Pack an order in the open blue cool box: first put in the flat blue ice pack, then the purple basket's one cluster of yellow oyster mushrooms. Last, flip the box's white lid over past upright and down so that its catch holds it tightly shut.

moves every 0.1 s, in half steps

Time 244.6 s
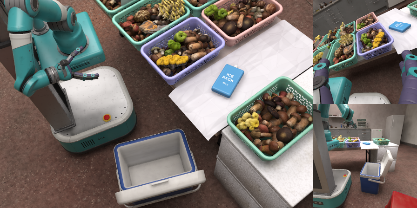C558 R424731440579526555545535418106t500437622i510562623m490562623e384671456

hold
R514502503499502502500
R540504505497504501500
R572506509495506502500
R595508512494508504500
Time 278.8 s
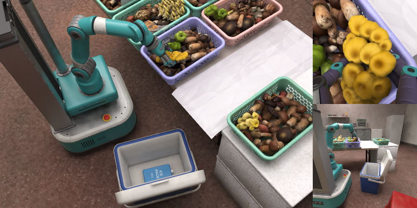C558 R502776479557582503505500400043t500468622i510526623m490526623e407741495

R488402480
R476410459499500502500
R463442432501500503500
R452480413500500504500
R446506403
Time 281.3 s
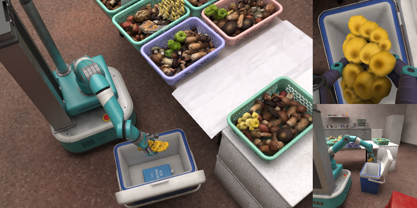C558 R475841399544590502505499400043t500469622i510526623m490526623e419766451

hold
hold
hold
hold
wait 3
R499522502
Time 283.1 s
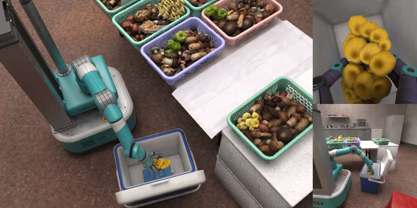C558 R475896398543590502505499400043t500469622i510526623m490526623e427796438

R500610500
R500598500
R500582500
R500560500
R500540500
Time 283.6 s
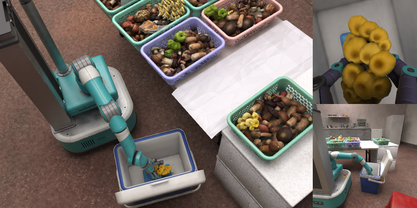C558 R475917398543590501505499400043t500469622i510526623m490526623e428817436

R500520500
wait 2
Rt500504500i500497500m500496500
Rt500501500i500499500m500499500
Rt500499500i500501500m500501500
Rt500498500i500502500m500502500
Rt500497500i500503500m500503500
Rt500496500i500504500m500504500
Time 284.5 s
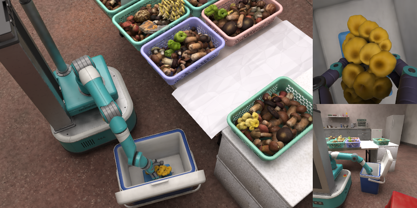C558 R475919398544590501505499400047t500467622i510528623m490528623e428820436

Rt500488500i500514500m500514500
Rt500481500i500522500m500521500
Rt500486500
hold
hold
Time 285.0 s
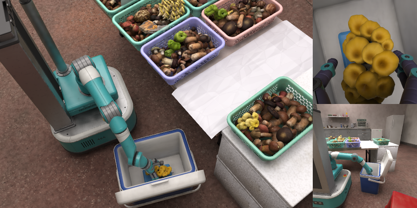C558 R475919398544590501505499400085t500449622i510549623m490549624e428820436

hold
Rm500501500
hold
R500496500
R500478500
R500454500
R501424498
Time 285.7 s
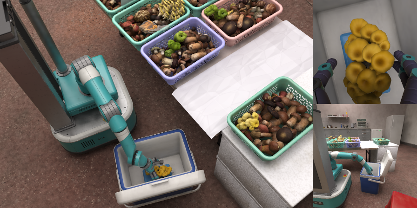C558 R475914398544590501505499400087t500449622i510550623m490550623e428815436

R500404500
R500392500
R500390500
R500390500
R499392502
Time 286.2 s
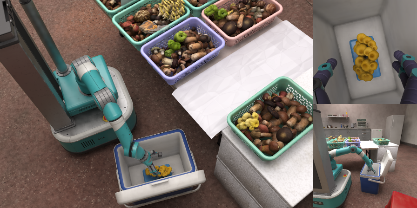C558 R475887398544590501505498400087t500448622i510550623m490550623e426791439

R500392500
R500392500
R501392498499500502500
R501392494496498503500
R503392486490498502500
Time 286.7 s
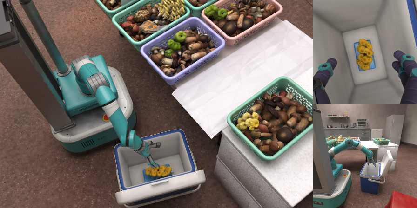C558 R475859398543590500505497400087t500448622i510550623m490550623e422773446

R503394477483498503500
R505402469476498503500
R506410461469496504500
R509420455464496504500
R509426455463496506500
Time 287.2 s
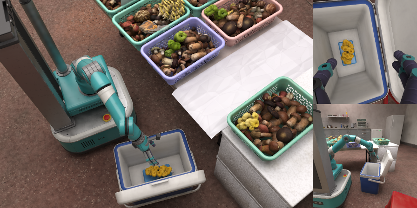C558 R477834389541589480508474404087t500448622i510550623m490550623e420764453

R507430454462496505500
R507428454462496505500
R507430454463496506500
R508430453462496505500
R508432448462496505500
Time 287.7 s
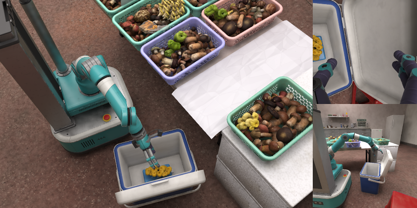C558 R479815376538580452514444418087t500448622i510550623m490550623e420761457

R511442443464496504500
R515472429474498503500
R518502420483500503500
R516528428
R512538445496500500500
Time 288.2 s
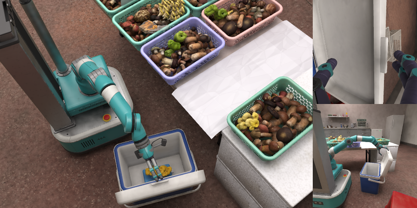C558 R482810358536570438517430431087t500448622i510550623m490550623e425774448

R509540464
R506534479
R503520490
hold
R500502500
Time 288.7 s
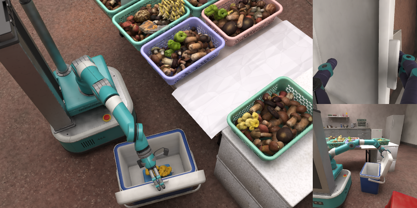C558 R484817353536569438517429431087t500448622i510550623m490550623e427783443

hold
R499498502
R495492518
R492488538
R486484558
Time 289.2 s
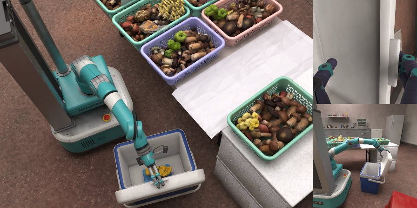C558 R483816356536569437517429432088t500448622i510551623m490551623e425776447

R483484570502500501500
R480484580504500502500
R479488586506500501500
R480494588506500501500
R478502588505500503500
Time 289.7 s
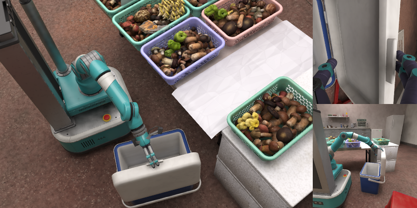C558 R478812377536570439517431430088t500448622i510551623m490551623e418756462

R480508584505500503500
R482512576
R485516566500500500500
R485516555
R489516548498500499500
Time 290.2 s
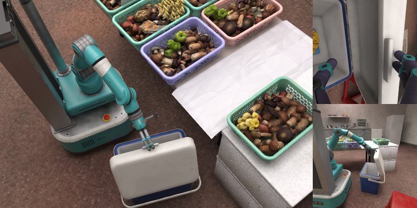C558 R473815396536571440517431429088t500448622i510551623m490551623e413747474

R492514538497500501500
R495510524
R498506508500500500500
hold
Rt500503501
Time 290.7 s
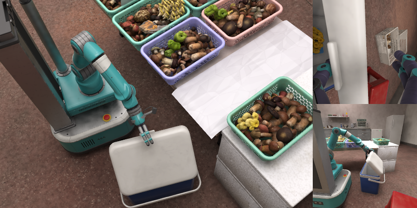C558 R472817401536570439517430430090t500447622i510551623m490551623e411746477

R499502502
R497520510502506505500
R495544522504510511500t500503500
R494572538504514518500
R491588549504516520500
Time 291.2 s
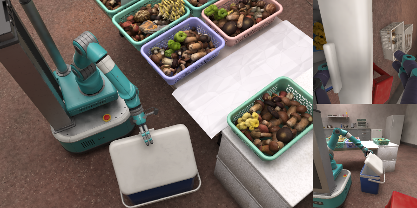C558 R471826405527574438518433428088t500449622i510551623m490551623e415747477

R490596555504516520500
R489598557503514517500
R490594551501512516500
R490588546500510513500
R491576540503508508500
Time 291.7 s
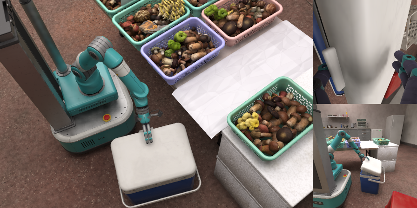C558 R468850419509577437519437425087t500449622i510551623m490551623e428754476

R493564537504504504500t500501501
R490550538510502503500t500500501
R490540538512500504500
R494534526510500503500t500501500
R498530513508500502500
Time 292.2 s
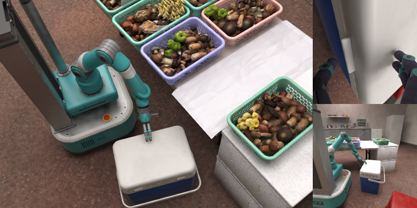C558 R466863428505581442520442421087t500449623i510551623m490551623e435759476

R498518504t500499499
hold
Ri500494502
Ri500493502m500494501
R499502497t500495500i500497502m500499501
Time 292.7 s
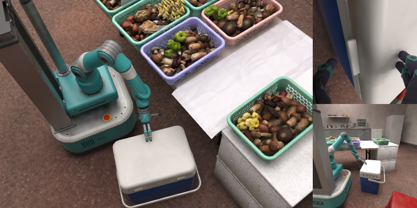C558 R465865429505582442519443420093t500448622i510556622m490555622e436760476

R498484499t500489501i500504503m500507502
R498458499i500506503m500508502
R499424502506500501500t500494500i500506501m500506500
R499400502i500502499
R498390504504500502500
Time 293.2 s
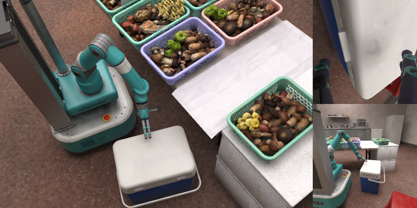C558 R465851429505583445520445419106t500437623i510562624m490563624e426752480

R498394504504500502500
R500410504
R500436504504500502500
R501466503
R500488500
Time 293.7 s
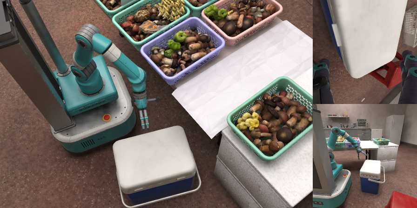C558 R465830430504585447520447417106t500437622i510563623m490563623e415745486

hold
hold
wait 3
R499502497
hold
R500500500
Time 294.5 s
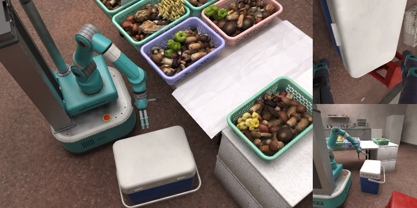C558 R465831430504585447520447417106t500437622i510563623m490563623e415745486

hold
hold
hold
hold
hold
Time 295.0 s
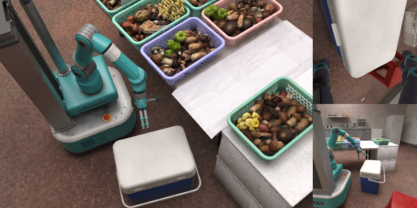C558 R465830430504585447520447417106t500437622i510563623m490563623e415745486

hold
hold
hold
hold
hold
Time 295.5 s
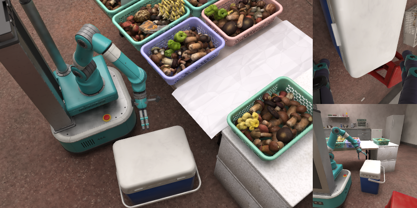C558 R465830430504585447520447417106t500437622i510563623m490563623e415745486

done
